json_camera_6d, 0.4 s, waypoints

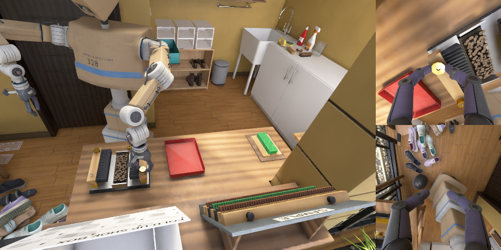R -803 -75 1024, -8 73 68, -29 -67 68, 36, tips 0 -26 146, 0 26 147. L -209 201 896, -8 73 68, -95 -27 18, 24, tips 0 20 147, 0 -20 147. Base. Camera 1689, 8 -73 -68
{"right": {"position": [-0.803, -0.075, 1.024], "rotation": [-0.953, 0.141, -0.268, -0.292, -0.668, 0.684], "gripper": 0.036, "thumb": [0.000, -0.026, 0.146], "index": [0.000, 0.026, 0.147]}, "left": {"position": [-0.209, 0.201, 0.896], "rotation": [-0.310, 0.629, -0.713, -0.947, -0.266, 0.177], "gripper": 0.024, "thumb": [0.000, 0.020, 0.147], "index": [0.000, -0.020, 0.147]}, "base": [0.000, 0.000, 0.000]}

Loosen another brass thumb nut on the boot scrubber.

{"right": {"position": [-0.802, -0.075, 1.023], "rotation": [-0.953, 0.141, -0.268, -0.292, -0.668, 0.684], "gripper": 0.036, "thumb": [0.000, -0.026, 0.146], "index": [0.000, 0.026, 0.147]}, "left": {"position": [-0.209, 0.201, 0.895], "rotation": [0.208, 0.676, -0.707, -0.975, 0.082, -0.208], "gripper": 0.008, "thumb": [0.000, 0.005, 0.141], "index": [0.000, 0.000, 0.138]}, "base": [0.000, 0.000, 0.000]}
